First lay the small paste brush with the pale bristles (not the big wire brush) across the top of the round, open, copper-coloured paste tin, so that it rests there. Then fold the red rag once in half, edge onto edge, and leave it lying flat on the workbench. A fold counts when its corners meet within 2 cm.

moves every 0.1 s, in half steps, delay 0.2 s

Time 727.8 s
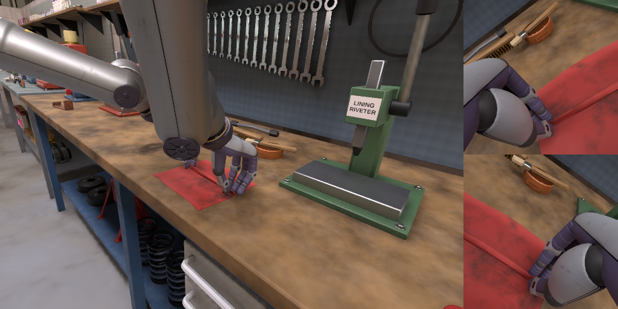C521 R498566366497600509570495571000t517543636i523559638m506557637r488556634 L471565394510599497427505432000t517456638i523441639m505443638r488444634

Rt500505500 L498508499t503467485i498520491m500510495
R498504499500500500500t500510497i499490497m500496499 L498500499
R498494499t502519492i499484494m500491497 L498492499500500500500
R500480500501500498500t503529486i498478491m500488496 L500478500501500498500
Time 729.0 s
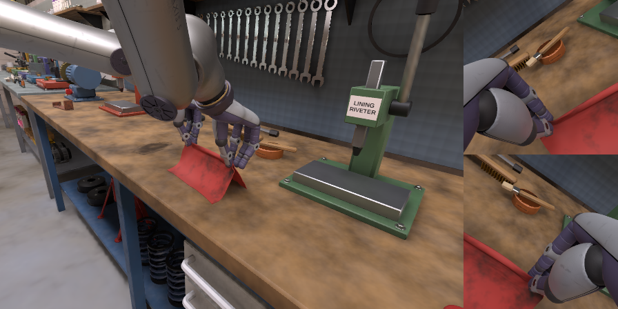C521 R499549367501599513570490571000t516544637i523556638m505555638r488553634 L472548396513599501428510432000t517455637i523442639m506443638r488447634

R510466507502500497500 L508468509501500498500
R506480505 L505482506
L502492504501500498500
hold
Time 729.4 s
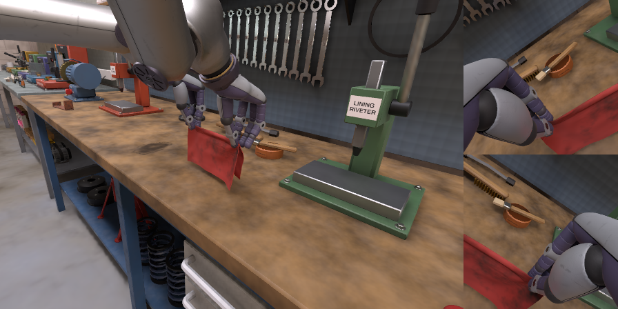C521 R502539369503599515570487571000t516544637i523555638m505555638r488553634 L475538398515599503428513432000t517455637i523442639m506443638r488447634

hold
hold
hold
hold
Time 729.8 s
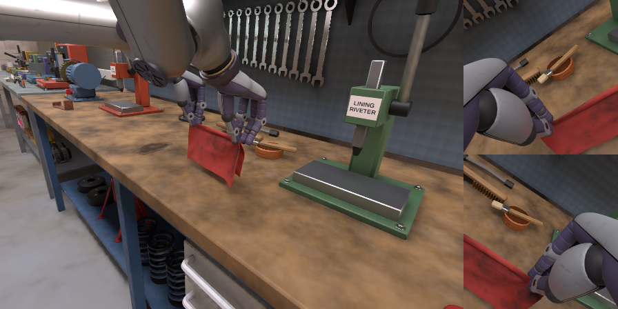C521 R502538370504599516570486571000t516544637i523555638m506555638r488553634 L475537398516599503428514432000t517455637i523442639m505443638r488447634

hold
hold
hold
hold
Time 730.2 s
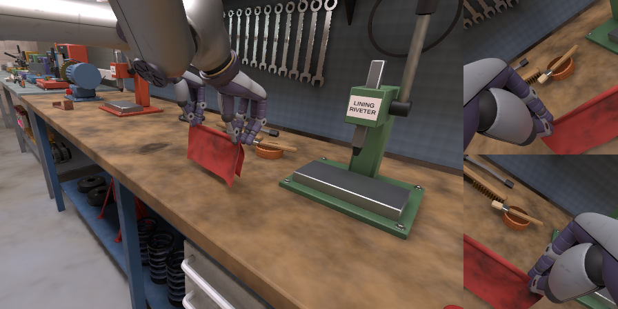C521 R502538370504599516570486570000t516544637i523555638m506555638r488553634 L475537398516599503428514432000t517455637i523442639m505443638r488447634

hold
hold
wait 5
R498512496499500502500 L495512496499500502500
R492524491498500503500 L490524493496500505500
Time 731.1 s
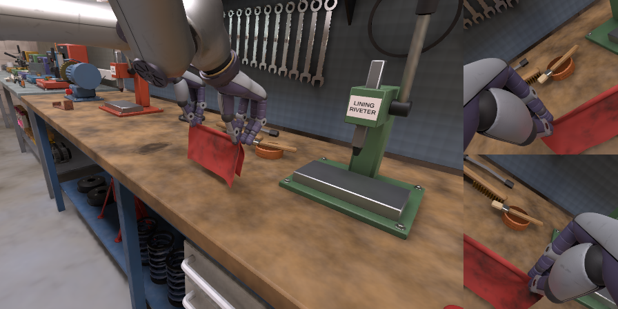C521 R502538370504599516570486570000t516544637i523555638m505555638r488553634 L475537398516599503428514432000t517455637i523442639m505443638r488447634

R485534486495500504500 L487534487496500505500
R482540481495500504500 L482538484496500505500
R480542480496500505500 L477540480
R477542477 L477542477498500503500
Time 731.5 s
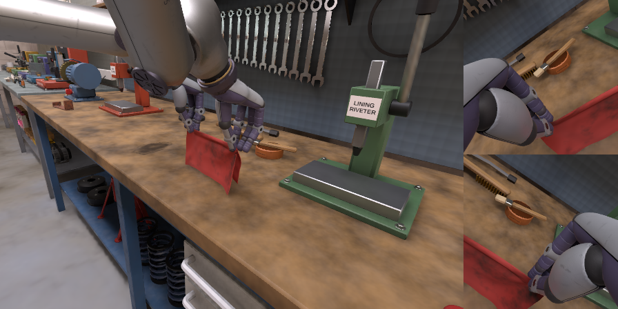C521 R500543368502599514570489571000t516544637i523555638m506555638r488553634 L473542396514599502428511432000t517455637i523442639m505443638r488447634

R474540475498500503500 L474540478
R475540473 L475540476499500502500
R475538473 L472538474
R474536472 L472534474499498502500
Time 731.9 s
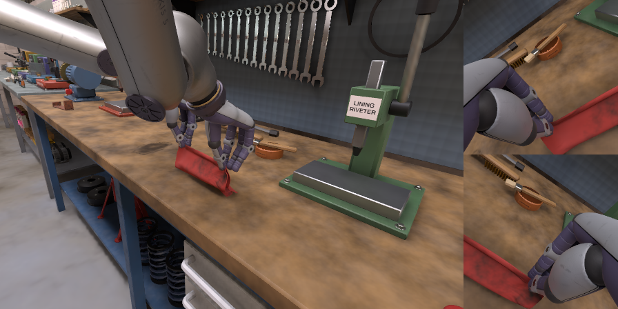C521 R495552363499599512570492571000t516544637i523555638m506555638r488553634 L468551392512599500427508432000t517455637i523442639m505443638r488447634

R474532472 L473532476
R478528476 L476528479
R482522481 L479522484
R487516485 L484516488
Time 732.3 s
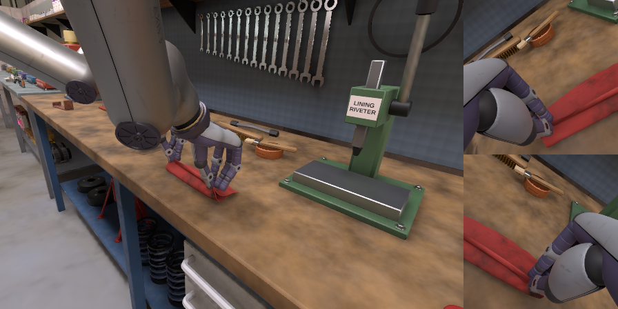C521 R489559357499599512570492571000t516544637i523555638m506555638r488553634 L462558386511599499428507431000t517455637i523442639m506443638r488447634

R493510492 L490508493
hold
L500502503500500500500
hold
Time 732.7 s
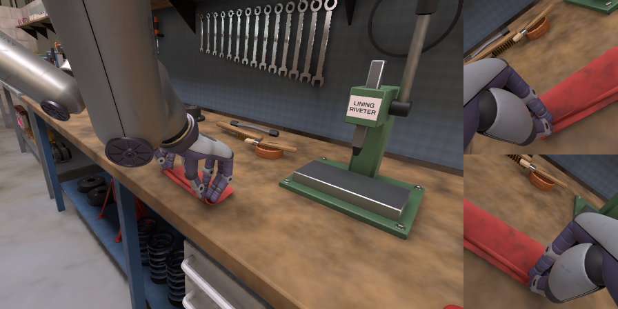C521 R486563354499599512570492571000t516544637i523555638m505555638r488553634 L459562382511599499428507431000t517455637i523442639m506443638r488447634

R500500500 L499500502
hold
R500500497t503523490i499488495m500497497r500504501 L497498500t503477490i499514494m500504497r500495501
R498498496t501500497i501507500m500512500r499516501 L497498498t501500498i501494500m500489500r498481502
R496498495t500480500i502525500m500524501r498526501 L495498496t500520500i502479500m500480501r497468502
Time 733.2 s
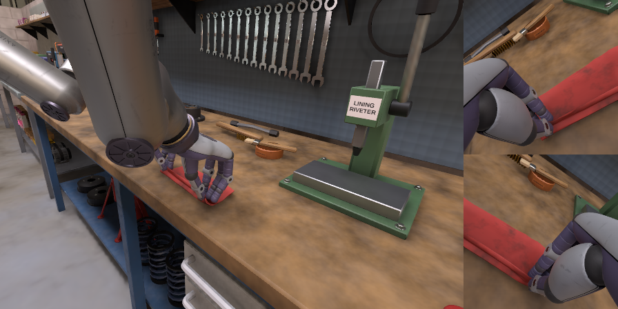C521 R486563354499599511570493571000t516544637i523555638m506555638r488553634 L459562382511599499427507431000t517455637i523442639m506443638r488447634

R495498494t500472501i502522500m500527501r498526499 L495498496t500527500i502475499m500476500r498478499
R495498494t500474501i502522499m500519500 L495498496t499528500i502479499m500482500
R495498496t500488500m500510499r499509499 L495498494t500514499i501490499m500490499r499494498
R495498496m500503500 L495498494t500505500
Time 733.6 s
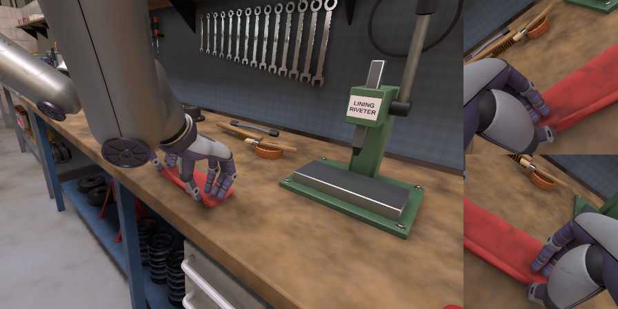C521 R485563353499599511570493571028t516530637i524574639m505575638r486576635 L458562382511599499428507431026t517468637i525425639m505425639r486420636

R494498495m500501500 L496498495
R495492494499500502500 L495494496
R495486494 L494486495
R493474492499500502500 L490472493499500502500
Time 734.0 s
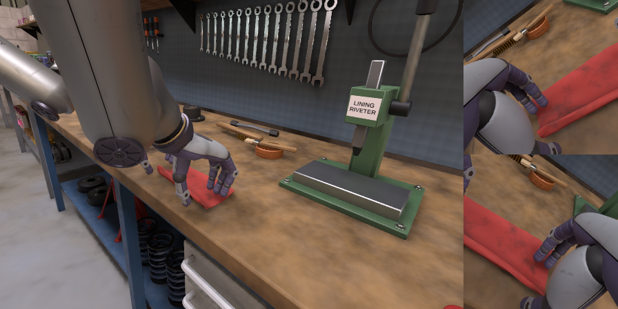C521 R484562352499599511570493571050t516518637i526585638m506585638r485585634 L457561381511599499428507431050t517482637i526415638m506416638r485415634

R494462488496500502500 L488462493496500505500
R496446482495500504500 L483448492495500504500
R499436479496500505500 L479436494495500504500
R501428476496500505500 L474428498496502505500
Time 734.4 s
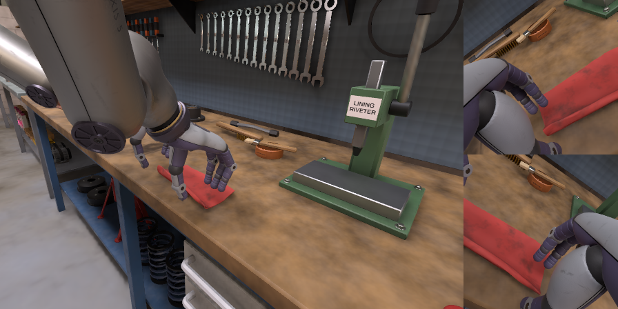C521 R483557350498600510570495571050t516518637i526585638m506585638r485585634 L455556380510600498428505431050t517482637i526415638m505415638r485414634

R505428474 L475430503495502506500
R507436475496500502500 L475436506
R510450477 L480448507
R505472486 L487468507
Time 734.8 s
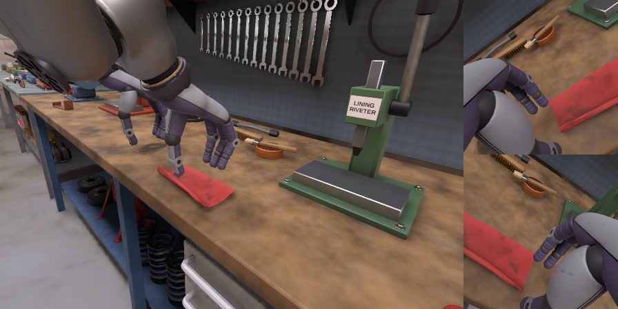C521 R483542345495600508570498571050t516518637i526585638m506585638r485585634 L450541380507600495427501431050t517482637i526415638m506415638r485414634

R502490494
L499500502
hold
hold
